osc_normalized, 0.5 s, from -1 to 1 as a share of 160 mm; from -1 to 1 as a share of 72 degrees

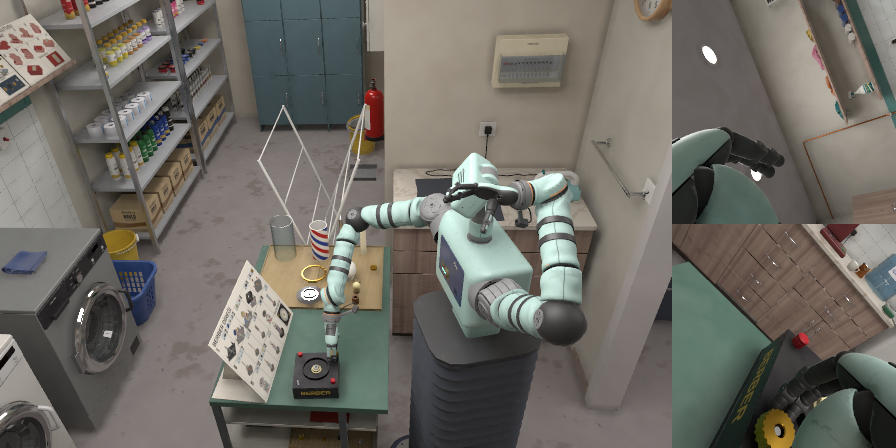R 418 -117 934, 0 -1 -100, 36 93 -1, 32, tips 13 17 105, 20 61 106, 5 61 105. L 155 256 1711, 81 55 -21, -58 69 -44, 81, tips 13 10 103, 18 -89 104, 3 -90 105. Base. Camera 545 1124 2340, -11 -81 -57, -98 17 -6

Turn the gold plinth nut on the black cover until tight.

[0.004, 0.000, 0.004, 0.008, 0.000, 0.600, 0.22, 0.000, 0.000, 0.000, 0.000, 0.000, 0.000, 0.000, 0.000, 0.000, 0.000, -0.001, 0.000, 0.000, 0.000, 0.000, -1.00, 0.000, 0.000, 0.000, 0.000, 0.000, 0.000, 0.000, 0.000, 0.000, 0.000, 0.000, 0.000]
